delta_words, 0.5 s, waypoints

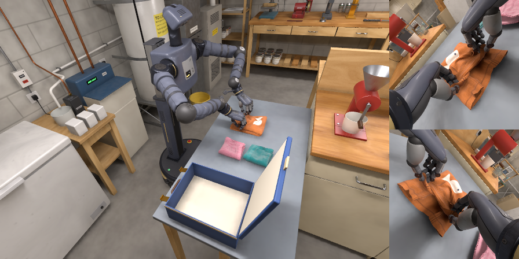R 210 819 987, 11 99 0, 99 -11 -5, 3, tips 16 40 122, 21 57 124, 4 59 124, -13 55 121, -27 57 110. L 272 819 1111, 7 99 -10, -63 12 77, 1, tips 16 -41 123, 21 -57 125, 4 -57 125, -13 -53 122, -27 -55 109. Base. Camera 854, -6 64 77, 100 9 0

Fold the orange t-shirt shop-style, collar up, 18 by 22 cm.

R up 3 near 1 tipaway 1 tipleft 1 close 3t501516493i500490496m500495498r500501500l500500500 L right 1 up 3 tipaway 1 tipleft 2 close 1t500500500i500501500m500500500r500496500l500497500 B500500500
